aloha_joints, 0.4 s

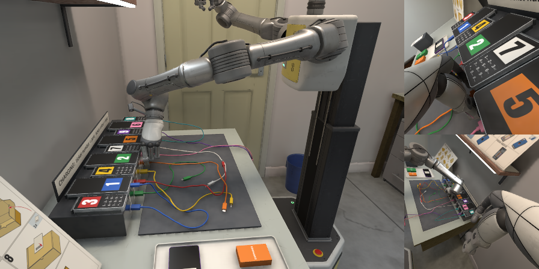R joints 81 68 -27 102 -72 93 -160, 478 -170 519, -13 12 -98, 72 69 -1, 12, tips 16 31 122, 18 71 124, 7 47 80, -11 44 71. L joints 74 46 -87 65 -117 91 -45, 694 340 31, 8 0 -100, 8 -100 1, 13, tips 16 -31 122, 18 -72 124, 7 -48 75, -11 -44 69. Torso joints 770. Base. Camera 516 1117 487, -1 -91 -41, -100 1 0
[1.294, 0.811, -1.524, 1.141, -2.035, 1.584, -0.792, 0.12, 0.016, -0.031, 0.122, 0.018, -0.072, 0.124, 0.007, -0.048, 0.075, -0.011, -0.044, 0.069, 1.408, 1.189, -0.477, 1.778, -1.255, 1.622, -2.792, 0.12, 0.016, 0.031, 0.122, 0.018, 0.071, 0.124, 0.007, 0.047, 0.080, -0.011, 0.044, 0.071, 0.770, 0.000, 0.000, 0.000]

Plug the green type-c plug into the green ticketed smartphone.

[1.356, 0.944, -1.508, 1.370, -1.964, 1.716, -0.687, 0.11, 0.017, -0.031, 0.122, 0.017, -0.072, 0.124, 0.007, -0.047, 0.080, -0.011, -0.044, 0.071, 1.408, 1.189, -0.478, 1.778, -1.255, 1.622, -2.792, 0.11, 0.017, 0.030, 0.122, 0.018, 0.071, 0.124, 0.007, 0.047, 0.080, -0.011, 0.044, 0.071, 0.770, 0.000, 0.000, 0.000]
